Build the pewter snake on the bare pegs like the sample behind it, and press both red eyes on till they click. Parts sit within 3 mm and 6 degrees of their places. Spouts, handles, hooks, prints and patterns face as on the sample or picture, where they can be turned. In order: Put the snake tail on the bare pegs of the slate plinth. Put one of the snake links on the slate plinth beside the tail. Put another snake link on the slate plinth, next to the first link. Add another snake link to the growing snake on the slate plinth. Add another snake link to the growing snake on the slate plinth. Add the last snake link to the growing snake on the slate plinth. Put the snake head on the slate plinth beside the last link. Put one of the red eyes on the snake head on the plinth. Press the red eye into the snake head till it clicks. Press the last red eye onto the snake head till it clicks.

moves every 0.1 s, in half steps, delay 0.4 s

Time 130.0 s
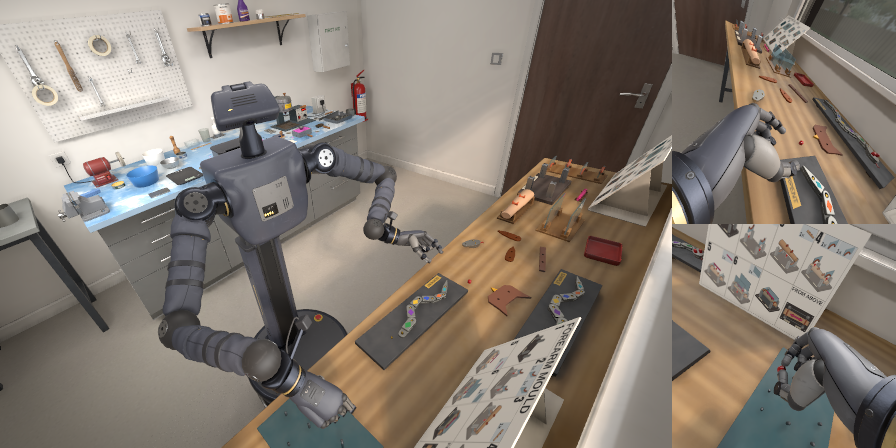C534 R486680342521593529581501441002t517534607i519555608m506545565r490542558l478541553e389658379 L570686465564544437431499428032t515486625i515421626m507457574r490460566l479461560e536658553

L553514535509454521500e473546445
L557508534506454522500e472542437
L565506542503452523500e464546425
L572504551502452520500e468536415
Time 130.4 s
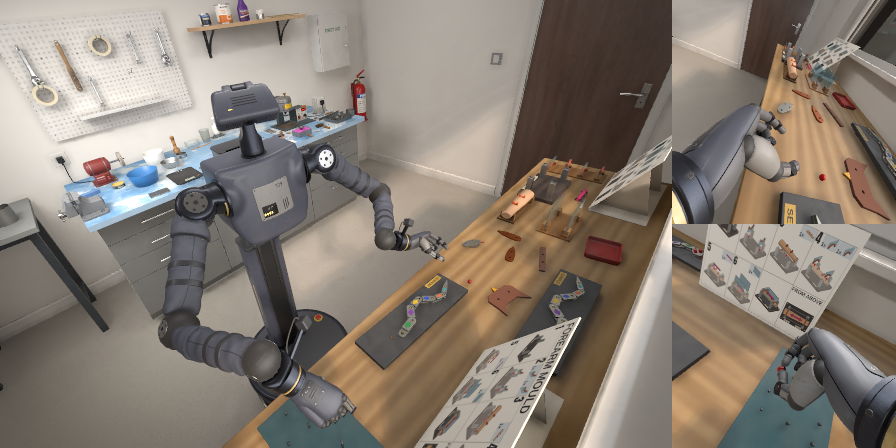C534 R486680341521593529581501441002t517534607i519555608m506545565r490542558l478541553e389658379 L581691474579553468463500407032t515486625i515421626m507457574r490460566l479461560e529671543

L568504554502458516500e484518424
L560498549501466509500e497504440
L547494539501478503500e502498458
L532492526500486500500e504496476
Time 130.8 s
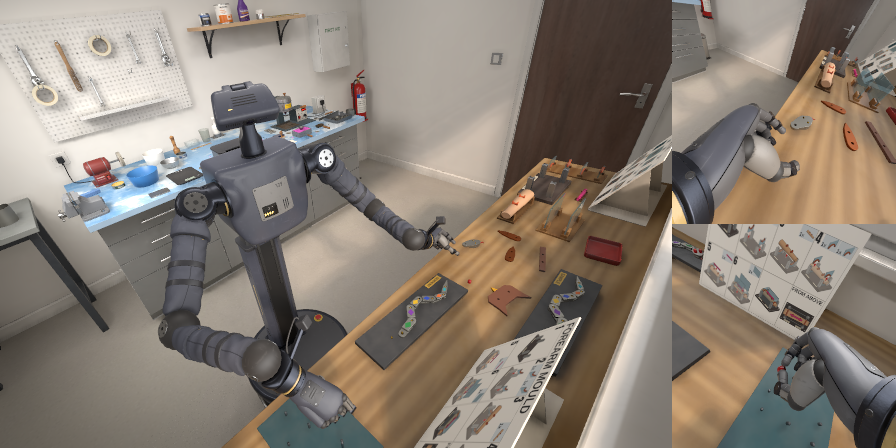C534 R486680341521593529581501441002t517534607i519555608m506545565r490542558l478541553e389658379 L594694485574567498498499400032t515486625i515421626m507457574r490460566l479461560e522680528

L518494514e502498486
L510494506501496498500e498500488
L503498503501498498500e497502492
Rt499505497i501496498
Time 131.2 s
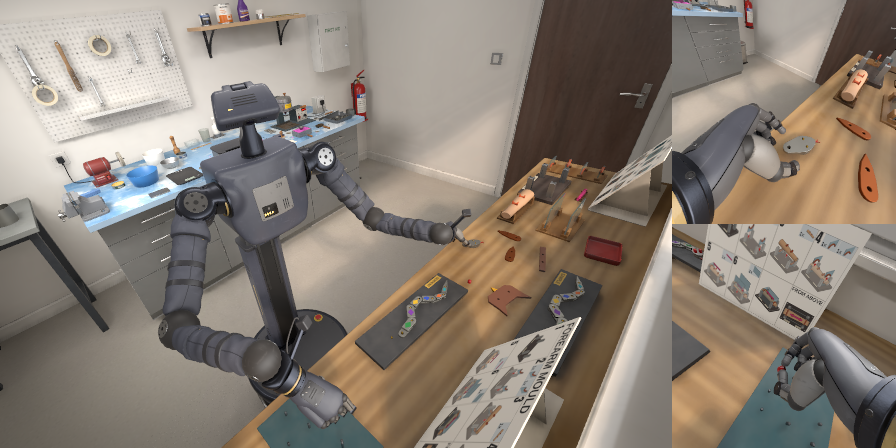C534 R486680341521593529581501441002t517534607i519555608m506545565r490542558l478541553e389658379 L605694494569571512517500402032t515486625i515421626m507457574r490460566l479461560e522681518

hold
hold
hold
L510504502t500497500i500501500
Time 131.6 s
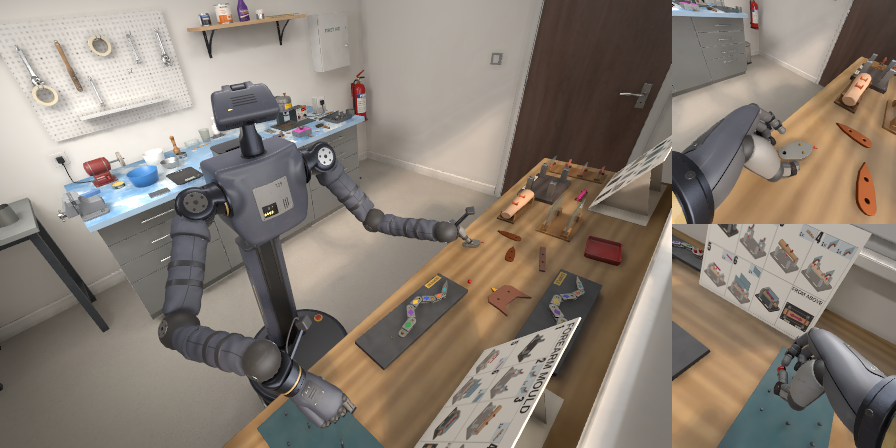C534 R486681341521593529581501441002t517534607i519555608m506545565r490542558l478541553e389658379 L606693495569571513519500402032t515486625i515421626m507457574r490460566l479461560e521681516

L521510507t500498500i500502500e498500490
L528518510500502500500e495502485
L530526510e500498489
L525526508
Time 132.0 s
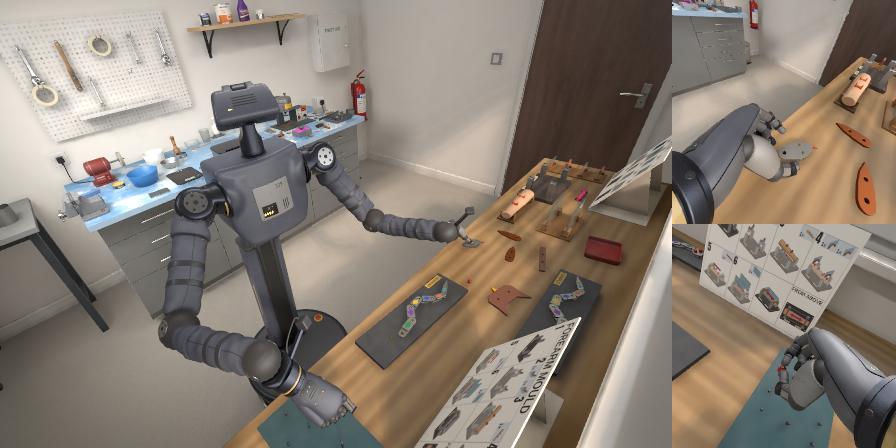C534 R486680341521593529581501441001t516534607i519556609m506545565r490542558l478541553e389658379 L607694495569571513519500402031t515485625i515421626m507457574r490460566l479461560e522681516

L516522504
L508518501
L504512500t500496500i500505500
L502506501t500495500i500506500
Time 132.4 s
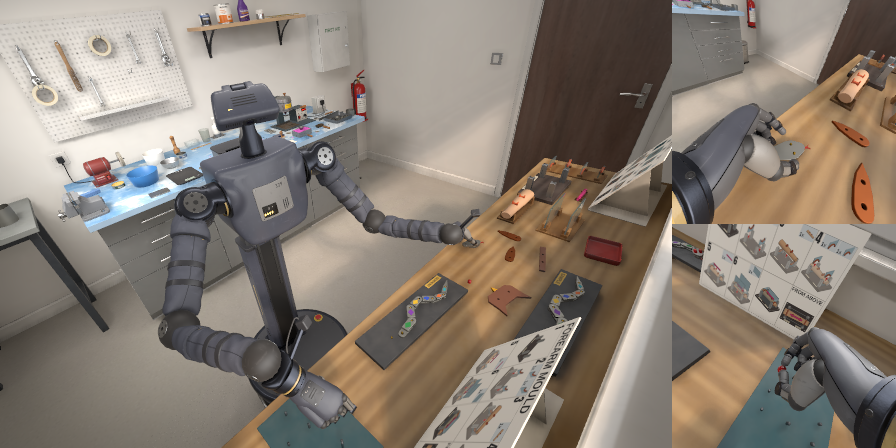C534 R486680341521593529581501441001t516534607i519556609m506545565r490542558l478541553e389658379 L613699497569571513518500402029t515484625i515423626m507457574r490460566l479461560e522680513

L500504500i500506500
Lt500496500i500506500
Lt500496500i500506500
Lt500496500i500502500
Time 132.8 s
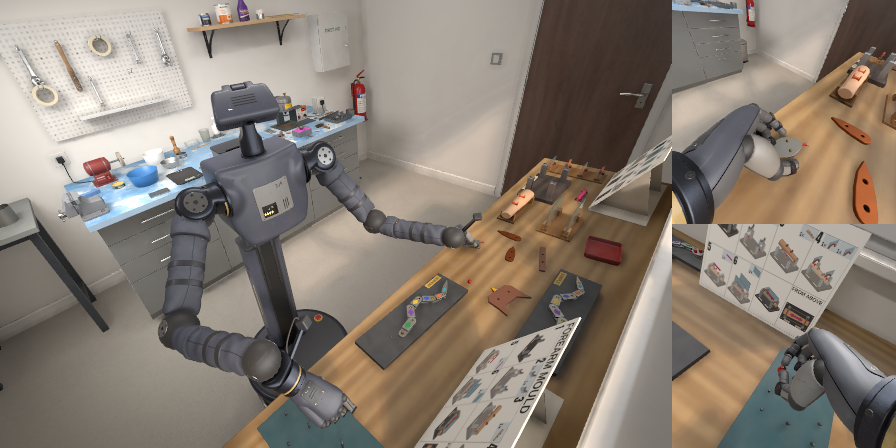C534 R486681341521593529581501441001t516534607i519556609m506545565r490542558l478541553e389658379 L614701498570571513518500402024t515481625i515427626m507457574r490460566l479461560e522680513

Lt500497499i500505499
Rt502504498 Lt500492498i501510497m500500498r500500498l500500498
Lt501487497i502515496m500500497r500500497
L499496502500502500500t501485497i502515496m500500497l501500497
L496486498500504500500m500500497r500500497
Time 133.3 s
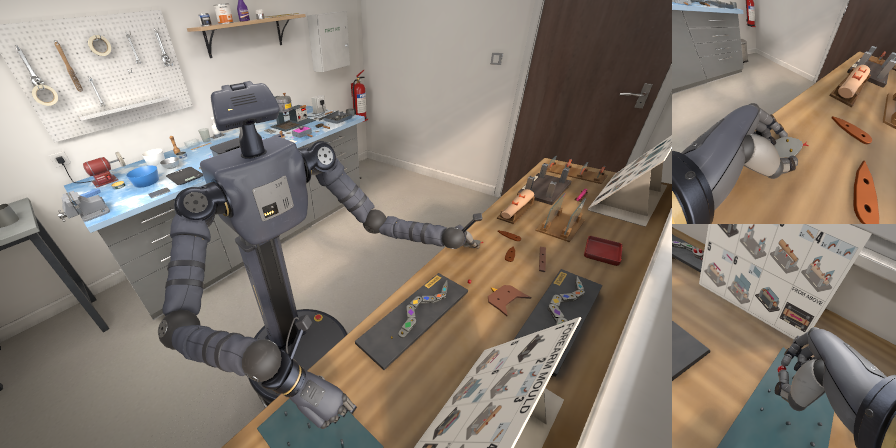C534 R486680341521593529581501441001t516534607i519556609m506545565r490542558l478541553e389658379 L614702498570571513518500402020t515478625i515430626m507457574r490460566l479461560e522680513

L493472495500506500500m500500497r500500497l501499497
L479460483501518498500m500500497r500500497
L465454468501534498500m500500497r500500497l500500498
L455454457499544497500m500500497r500499497l500500498
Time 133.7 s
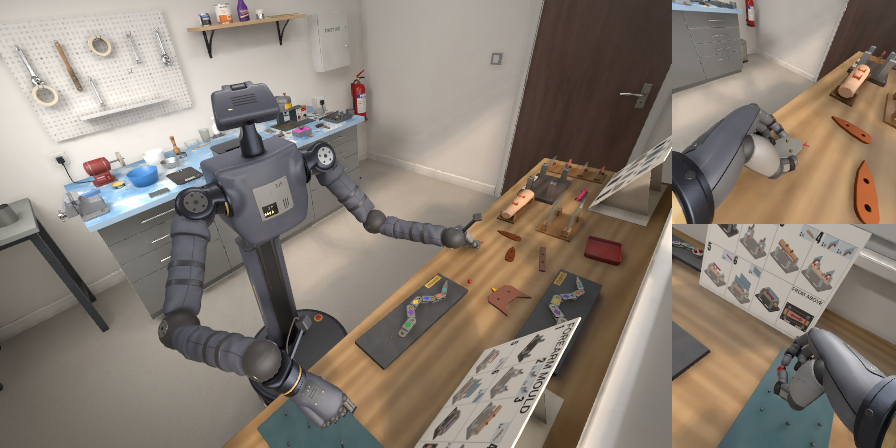C534 R486681341521593529581501441002t518534607i519556609m506545565r490542558l478541553e389658379 L614701498570571512517500401018t515478624i515432625m507457571r490460563l479461557e522680514

L448456453500550496500e472518553
L445464449500554494500m500500497r500499498l500499498e474514558
L446470447499554493500e474512557
L448474448496554494500e475508555
